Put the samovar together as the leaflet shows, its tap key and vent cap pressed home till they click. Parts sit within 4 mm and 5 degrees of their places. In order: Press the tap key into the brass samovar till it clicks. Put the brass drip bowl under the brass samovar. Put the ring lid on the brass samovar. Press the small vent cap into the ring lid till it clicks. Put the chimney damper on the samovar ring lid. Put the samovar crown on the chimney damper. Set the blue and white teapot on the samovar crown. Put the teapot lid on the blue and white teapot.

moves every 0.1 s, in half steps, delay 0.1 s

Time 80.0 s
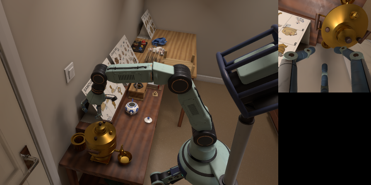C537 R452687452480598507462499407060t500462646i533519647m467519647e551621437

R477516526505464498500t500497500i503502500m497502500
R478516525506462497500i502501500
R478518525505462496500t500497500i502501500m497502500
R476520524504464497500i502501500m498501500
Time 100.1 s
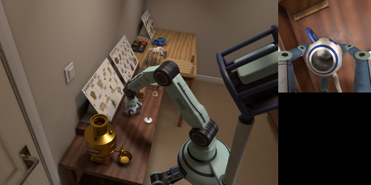C537 R504750533508594533547525415093t500445646i547527647m454527646e543632466

R496482491500516504500m522487497
R496474486498522508500
R495470484499528511500
R493468483498532512500
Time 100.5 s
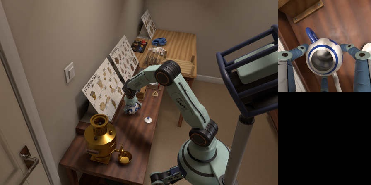C537 R503744530508595531529527408093t500445646i547527647m453527647e545630464

R491470482498534512500
R491472482498534512500
R491472482498536512500
R493474483498536512500
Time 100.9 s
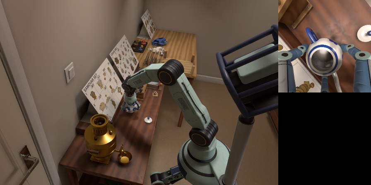C537 R501739526507596528504528404093t500445646i547527647m453527647e547627461

R493474483498536512500
R493474483498534512500
R492476480496534512500
R491474479498536512500i477484496m523487496
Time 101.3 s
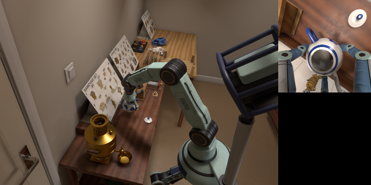C537 R500734522505597525476525406093t500445646i547527647m453527647e550625458

R491470479498536512500
R490462472496534512500
R485454465496534512500
R482448457495536509500
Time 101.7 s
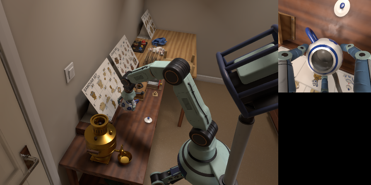C537 R497726516502598522449520416093t500444646i547527647m454527647e553621454

R481446454494536508500
R480446456493536510500
R481450458491536509500
R484456462492534507500
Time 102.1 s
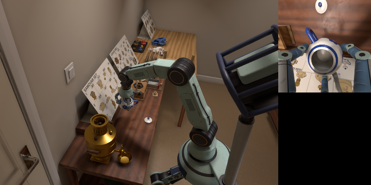C537 R493715506501599517427512433093t500444646i547526647m454527646e557619449

R485458465492534507500
R484458462491536509500
R484458462493536510500
R484456462494536508500
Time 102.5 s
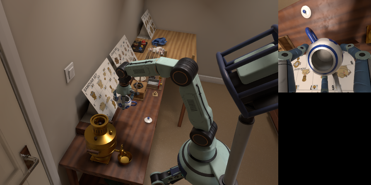C537 R489706498499599512411504454093t500444646i547526647m454527646e560617446

R485456460492536507500
R480454456491536509500
R479450453491534509500
R477444445492534507500
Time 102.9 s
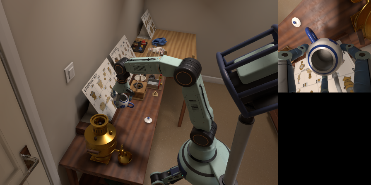C537 R485696488495600507402497480093t500444646i547526647m454527646e562615443

R475442440491536504500
R475446444487536502500i476486496m522487497
R479454453486534502500
R481462458487534500500
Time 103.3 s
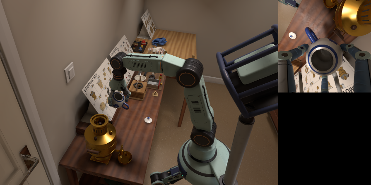C537 R480683475494600499401494510093t500444646i547527647m454527647e563615441

R482464461487536500500
R482466461488536501500
R485466460487534502500
R485466460486534502500
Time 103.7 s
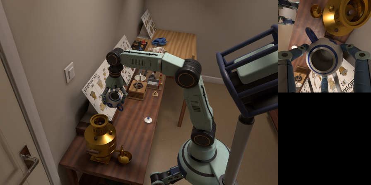C537 R477677467493600493406496534093t500444646i547527647m454527647e562615441

R483468459486534502500
R480468456487534500500
R479466453487536500500
R478466448487536500500
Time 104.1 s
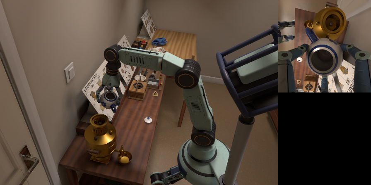C537 R472669456490598485421501561093t500444646i547527647m454527647e561616440

R477468445487534500500
R479478453486532497500
R485486465483534493500
R489492474482534491500
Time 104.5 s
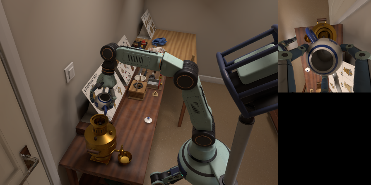C537 R468665446489597477439511579093t500444646i547527647m454527647e558617439

R490496477484532492500
R488500476483532493500
R489506474483532493500
R489518474488528493500
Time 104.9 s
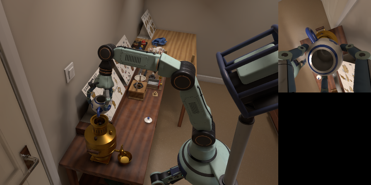C537 R465665440488594469461524589093t500444646i547527647m454527647e556618440

R491530475491520495500
R492538480495510497500
R494536486
R497522494
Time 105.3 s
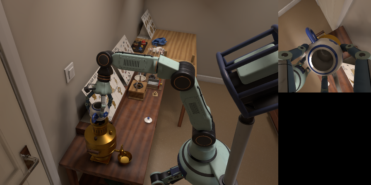C537 R464673436488594467467527590093t500444646i547527647m454527647e556618439

hold
hold
hold
hold
R502506501499500502500
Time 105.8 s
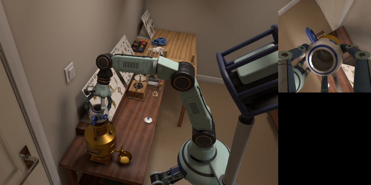C537 R463674436487594467467527590093t500444646i547527647m454527647e556618439

R502514501499502502500
R502514501
R500514500
R500514500
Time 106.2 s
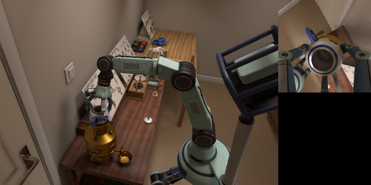C537 R464677436487593467468527591093t500444646i547527647m454527647e557618439

R500514500
R500508500
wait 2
Rt500510500i488492499m511493499
Rt500501500i500500501m500500501
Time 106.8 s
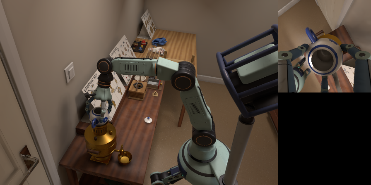C537 R464679436487593467468527591097t500442646i549528647m452528647e556618439

Rt500498500i502501500m498501500
Rt500496500i503502500m497502500
Rt500490500i508505500m491505500
Ri508505500
Rt500496500i505503500
hold
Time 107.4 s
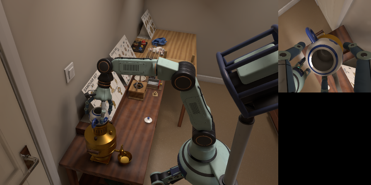C537 R464679436487593467468527591114t500434647i556532647m444533647e557618439

Rt500501500
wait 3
R503480506
R508460515
R513446523t500505500i495497500m505497500
